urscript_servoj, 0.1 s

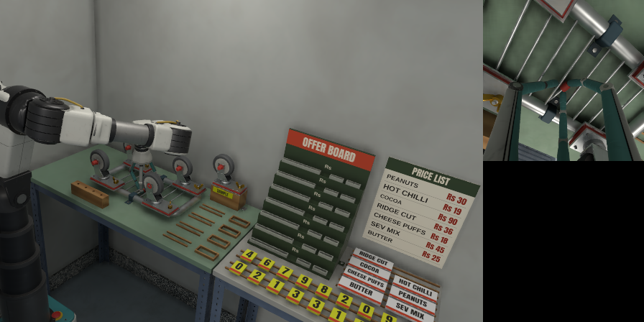R joints 75 34 -97 86 -105 71 -40, 534 -101 18, 6 0 -100, 9 -100 0, 22, tips 0 -19 198, 15 8 198, -14 7 198. Torso joints 427. Base. Camera -636 -1120 981, 81 39 -45, 49 -86 13
servoj([1.3060, 0.5990, -1.6950, 1.4975, -1.8367, 1.2476, -0.6999])
rq_move(223)
set_thumb([0.000, -0.019, 0.198])
set_index([0.015, 0.008, 0.198])
set_middle([-0.014, 0.007, 0.198])
set_torso([0.427])
set_base([0.000, 0.000, 0.0000])

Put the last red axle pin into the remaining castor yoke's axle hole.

servoj([1.3047, 0.5933, -1.6953, 1.4938, -1.8392, 1.2476, -0.6967])
rq_move(249)
set_thumb([0.000, -0.013, 0.197])
set_index([0.007, 0.004, 0.196])
set_middle([-0.007, 0.004, 0.196])
